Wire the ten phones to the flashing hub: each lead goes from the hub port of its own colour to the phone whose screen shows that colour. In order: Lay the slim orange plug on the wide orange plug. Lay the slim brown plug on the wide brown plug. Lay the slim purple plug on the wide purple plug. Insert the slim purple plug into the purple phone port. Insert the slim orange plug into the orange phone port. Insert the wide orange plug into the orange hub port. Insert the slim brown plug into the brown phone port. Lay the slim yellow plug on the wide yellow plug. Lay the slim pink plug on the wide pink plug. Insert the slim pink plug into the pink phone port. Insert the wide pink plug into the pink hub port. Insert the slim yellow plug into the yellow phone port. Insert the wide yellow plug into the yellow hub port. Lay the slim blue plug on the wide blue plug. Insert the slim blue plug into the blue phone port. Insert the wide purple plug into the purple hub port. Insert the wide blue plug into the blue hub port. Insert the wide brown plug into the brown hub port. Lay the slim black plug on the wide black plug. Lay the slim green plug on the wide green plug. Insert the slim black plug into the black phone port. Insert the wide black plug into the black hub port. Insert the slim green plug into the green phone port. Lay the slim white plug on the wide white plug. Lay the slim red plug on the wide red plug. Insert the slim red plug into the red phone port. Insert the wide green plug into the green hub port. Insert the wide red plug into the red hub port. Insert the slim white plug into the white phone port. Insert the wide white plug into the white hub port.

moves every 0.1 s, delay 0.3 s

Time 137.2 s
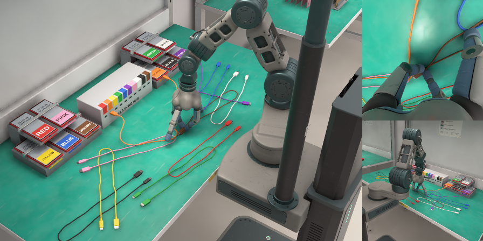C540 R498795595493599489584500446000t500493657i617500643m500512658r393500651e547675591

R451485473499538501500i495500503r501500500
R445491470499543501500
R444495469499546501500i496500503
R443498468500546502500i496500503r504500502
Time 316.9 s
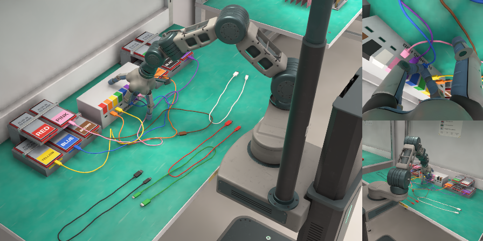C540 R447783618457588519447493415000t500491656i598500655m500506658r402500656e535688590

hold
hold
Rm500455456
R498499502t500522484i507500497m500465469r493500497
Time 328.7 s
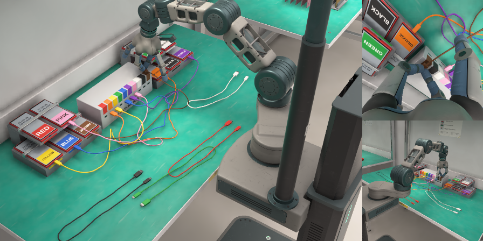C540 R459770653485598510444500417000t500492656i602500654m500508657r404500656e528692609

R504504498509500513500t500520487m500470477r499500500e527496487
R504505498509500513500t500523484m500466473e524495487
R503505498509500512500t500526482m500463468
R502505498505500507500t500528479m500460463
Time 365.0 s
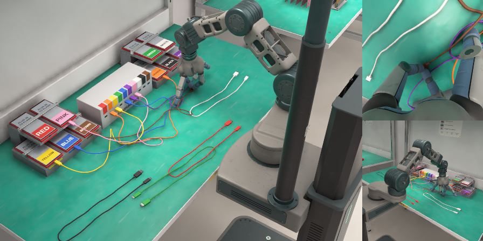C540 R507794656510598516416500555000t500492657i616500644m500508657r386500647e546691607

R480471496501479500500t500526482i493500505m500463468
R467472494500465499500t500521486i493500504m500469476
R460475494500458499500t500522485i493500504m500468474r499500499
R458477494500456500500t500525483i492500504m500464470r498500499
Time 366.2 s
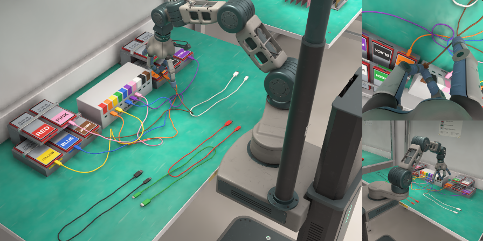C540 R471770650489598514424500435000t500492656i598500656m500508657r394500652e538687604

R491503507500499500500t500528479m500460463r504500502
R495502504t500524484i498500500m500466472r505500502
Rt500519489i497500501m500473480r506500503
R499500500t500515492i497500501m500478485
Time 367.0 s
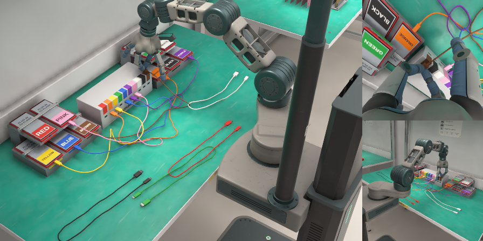C540 R458769653485598510444500417000t500493657i595500657m500508658r404500657e528692609

R500508500501500502500
R501507500504500506500i501500499r498500500
R503503498507500510500
R504504498509500512500t500518489m500473481
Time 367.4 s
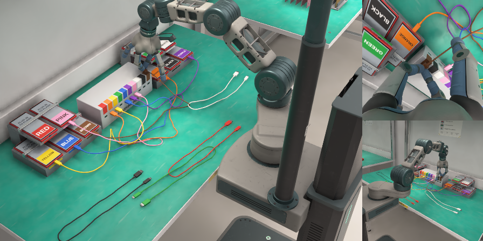C540 R458770653485598510444500417000t500493657i596500657m500508658r405500656e528692609

R504504498509500513500t500521486m500469476
R504505498509500513500t500524483m500465472
R503505498508500512500t500527480m500462467
R502504498505501507500t500529478m500458462
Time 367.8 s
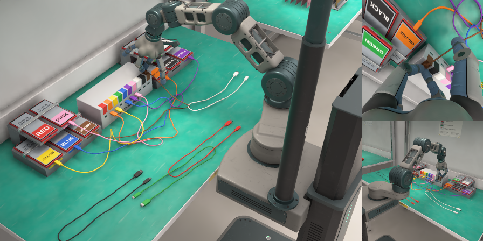C540 R459771653475595517444500417000t500493657i597500656m500508657r403500656e536689605

R501504499t500530476m500457459
hold
hold
R507497495
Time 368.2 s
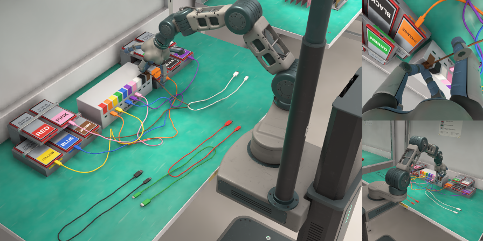C540 R459771653457586529443500418000t500493657i597500656m500508657r403500656e544686601

R515492489500499499500e516493491
R526492482500499499500t500528479m500459463r501500500e524489485
R533500477499500498500t500524483i497500501m500465471r502500501e526487483
R530512479498500498500t500519488i495500502m500472479r504500502e520493487
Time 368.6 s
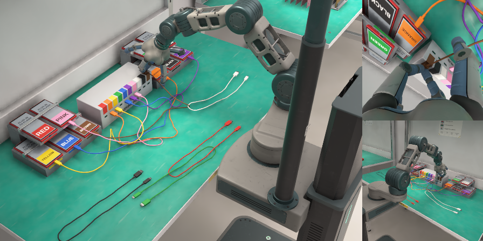C540 R460771652457586529443500418000t500493657i597500656m500508657r403500656e545685600

R523522484498500497500i498500501m500471478r503500501e508499494
R512527492m500471479r501500500e498505500
R503527498499500499500t500515491i501500500m500477485
R499520500i502500499r498500499
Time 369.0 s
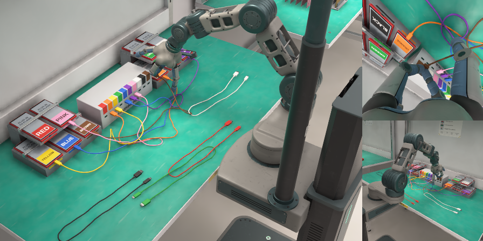C540 R472771644459587528444500417000t500493657i595500657m500509658r404500657e555681594

R499511501r498500499
R500505500i502500499r498500499
R500502500
hold
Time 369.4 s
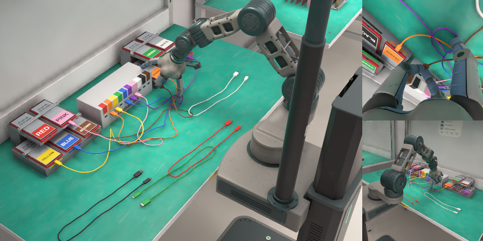C540 R475781642461588527443500418000t500493657i595500657m500509658r405500657e553684594

hold
hold
R491501507
R482501513
R482501513
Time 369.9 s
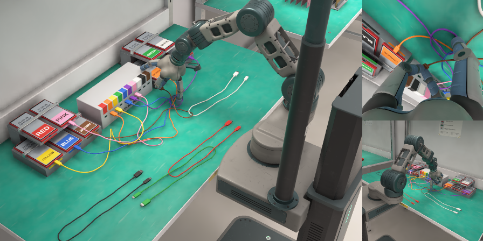C540 R475783642461588527444500417000t500493657i596500656m500509658r404500656e553684595

R488500509
R492499506
R494499504
R497500502
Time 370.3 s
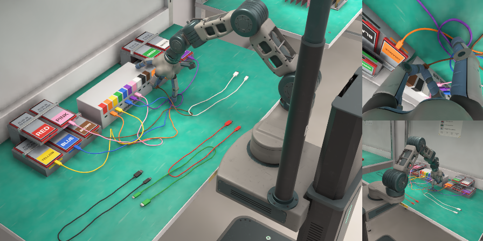C540 R470783646461588527444500417000t500493657i597500656m500509658r404500656e548687598

Rt500518489m500472480r499500500
Rt500521486m500468475
Rt500524483m500464470
Rt500528479m500459463
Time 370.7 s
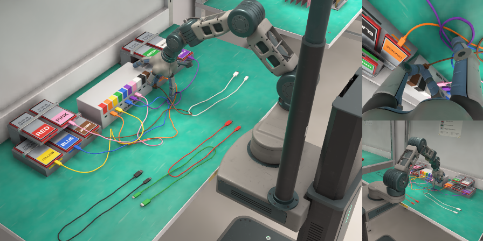C540 R468783647461588526444500417000t500493657i597500656m500509658r404500656e546688599

Rt500531476m500456458
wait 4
R496500503499499502500
R495500505498498503500
hold
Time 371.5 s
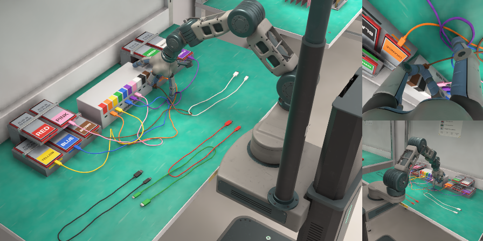C540 R468783647461588526444500417000t500493657i597500656m500509658r403500656e546688599

hold
hold
R496500504498499503500
R496500505496497504500
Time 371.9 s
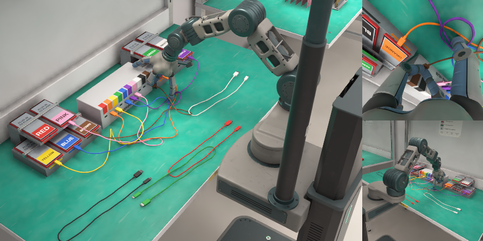C540 R468783647459588523445497416000t500493657i597500656m500509658r403500656e547688601

hold
hold
hold
R494500503
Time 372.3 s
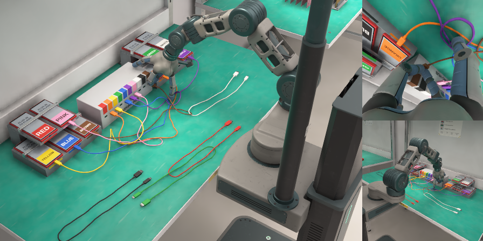C540 R467783648458588521446494416000t500493657i597500656m500509658r403500656e548689603

R492500505
R491500506
R490500506501500502500
R494500504
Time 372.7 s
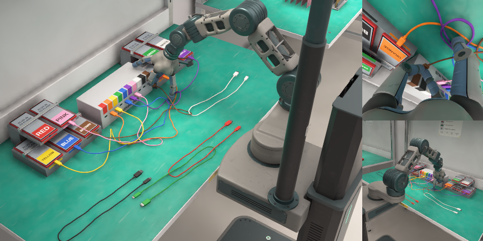C540 R467783648457588518448492415000t500493657i597500656m500509658r403500656e548689603

hold
hold
hold
Rt500530476
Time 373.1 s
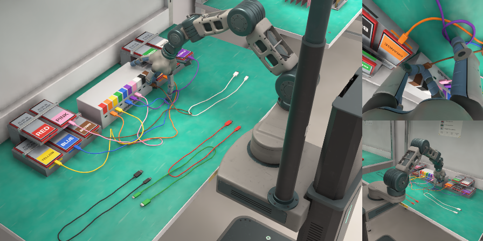C540 R465783649456588519448492415000t500493657i597500656m500509658r403500656e547690604

Rt500523482i506500497m500464469r494500497
R498500501t500507494i518500490m500485488r485500491
Rt500493500i517500490m500504498r476500483
R499499501t500490502i518500488m500507500r480500486
Rt500489503i513500490m500508502r487500490
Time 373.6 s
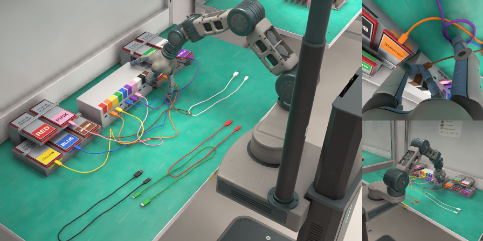C540 R465783649456588519448492415000t500493656i600500654m500509658r400500655e547690604

R500499501t500490503i509500492m500505502
Rt500492503
hold
hold
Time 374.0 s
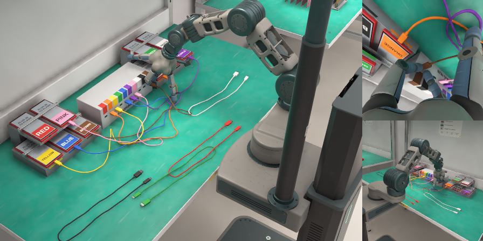C540 R465783649456588519448492415010t500486656i621500641m500515657r377500639e547689604

R506499496503503496500t500495502
R512498490505505492500
R513499487503503493500t500501500
R512502490501501497500t500504499
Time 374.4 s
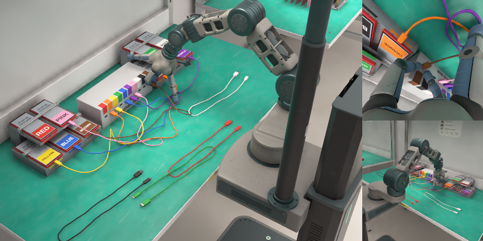C540 R466783649456588519447493415015t500482658i624500638m500516658r376500638e547689604

R508507496t500504499
R503509498t500503499
R500509499
R500507500
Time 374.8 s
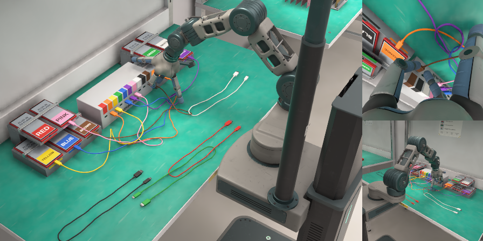C540 R471783645464590525444500417015t500482658i624500638m500516658r376500638e548686599

R500503500
hold
Rt500505500m500495500
hold
